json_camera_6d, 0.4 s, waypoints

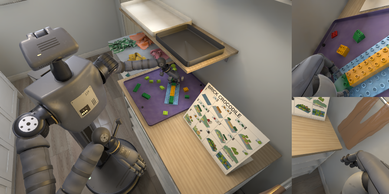R -60 301 777, 7 67 74, 91 25 -32, 96, tips 15 -12 123, 21 106 124, 4 106 125, -13 107 122, -28 104 102. L 224 -103 1350, 7 67 74, -98 -10 18, 18, tips 14 -23 124, 15 -68 125, 7 -45 62, -10 -41 56, -22 -42 51. Base. Camera 976, -7 -67 -74
{"right": {"position": [-0.060, 0.301, 0.777], "rotation": [0.398, -0.696, 0.597, 0.915, 0.252, -0.315], "gripper": 0.096, "thumb": [0.015, -0.012, 0.123], "index": [0.021, 0.106, 0.124], "middle": [0.004, 0.106, 0.125], "ring": [-0.013, 0.107, 0.122], "little": [-0.028, 0.104, 0.102]}, "left": {"position": [0.224, -0.103, 1.350], "rotation": [-0.197, 0.739, -0.645, -0.978, -0.101, 0.183], "gripper": 0.018, "thumb": [0.014, -0.023, 0.124], "index": [0.015, -0.068, 0.125], "middle": [0.007, -0.045, 0.062], "ring": [-0.010, -0.041, 0.056], "little": [-0.022, -0.042, 0.051]}, "base": [0.000, 0.000, 0.000]}

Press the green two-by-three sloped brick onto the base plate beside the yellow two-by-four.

{"right": {"position": [-0.061, 0.301, 0.777], "rotation": [0.398, -0.697, 0.596, 0.915, 0.252, -0.316], "gripper": 0.096, "thumb": [0.015, -0.012, 0.123], "index": [0.021, 0.106, 0.124], "middle": [0.004, 0.106, 0.125], "ring": [-0.013, 0.107, 0.122], "little": [-0.028, 0.104, 0.102]}, "left": {"position": [0.221, -0.119, 1.334], "rotation": [-0.180, 0.741, -0.647, -0.981, -0.088, 0.173], "gripper": 0.029, "thumb": [0.015, -0.017, 0.124], "index": [0.015, -0.076, 0.125], "middle": [0.006, -0.045, 0.069], "ring": [-0.010, -0.040, 0.062], "little": [-0.022, -0.040, 0.056]}, "base": [0.000, 0.000, 0.001]}
